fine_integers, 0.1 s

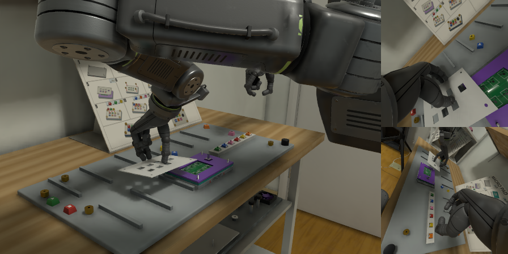R 392 -213 153, 0 0 -100, 50 87 0, 11, tips 15 23 90, 14 56 91, 6 36 62, -8 34 55, -18 33 50. L 443 155 71, -13 0 -99, -99 0 13, 40, tips 12 -13 105, 20 -65 105, 5 -67 105, -8 -35 49, -17 -32 45. Base. Camera -41 673 361, 58 -76 -30, -79 -61 3
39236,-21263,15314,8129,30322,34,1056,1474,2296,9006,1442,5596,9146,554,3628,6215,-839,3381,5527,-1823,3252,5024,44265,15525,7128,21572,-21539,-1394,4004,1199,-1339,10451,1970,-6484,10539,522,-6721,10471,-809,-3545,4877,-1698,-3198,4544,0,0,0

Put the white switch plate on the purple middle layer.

39254,-21316,15295,8128,30324,61,1054,1467,2314,9004,1396,5659,9142,554,3642,6176,-841,3381,5528,-1792,3265,4995,42909,10142,7289,22063,-21735,-673,2543,1377,-2790,10226,1884,-5685,10424,507,-6091,10350,-817,-3559,4844,-1655,-3198,4576,12,11,-3
